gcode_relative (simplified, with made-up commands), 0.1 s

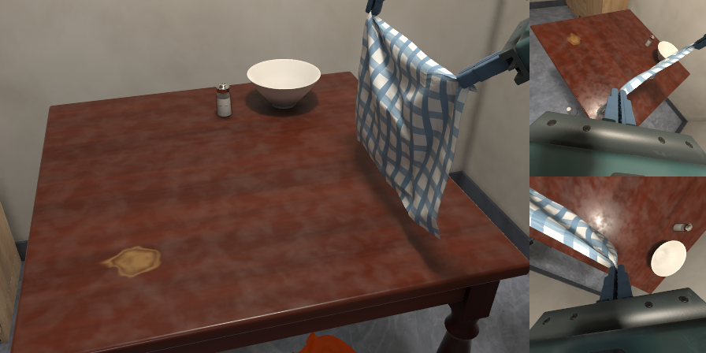R 347 -597 335, 13 -10 -99, 71 -69 16, 3. L 358 -245 343, 48 -59 -65, -72 -69 8, 2. Camera 806 380 664, -20 -80 -56, -97 24 -1

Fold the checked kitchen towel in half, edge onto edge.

T1 G91 G1 X0.0 Y0.0 Z0.0 A0.0 B0.0 C0.0 S4.5
T2 G91 G1 X0.0 Y0.0 Z0.0 A0.0 B0.0 C0.0 S3.9
